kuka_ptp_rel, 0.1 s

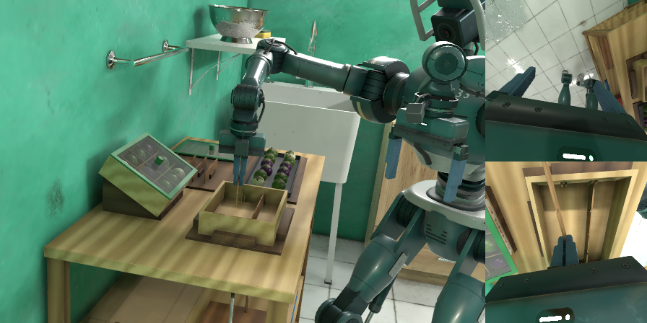R joints 108 51 -117 99 -81 76 -7, 474 -273 868, -1 0 -100, -77 63 0, 2. L joints 111 45 -92 93 -75 101 -131, 476 223 1030, 0 0 -100, 0 -100 0, 110. Torso joints 317. Base. Camera 1286 724 1318, -61 -74 -30, -79 61 9

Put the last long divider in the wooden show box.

R: PTP_REL {A1 -0.28, A2 -0.41, A3 0.02, A4 -0.38, A5 -0.01, A6 -0.20, A7 0.04}
R: GRIP(0.2)
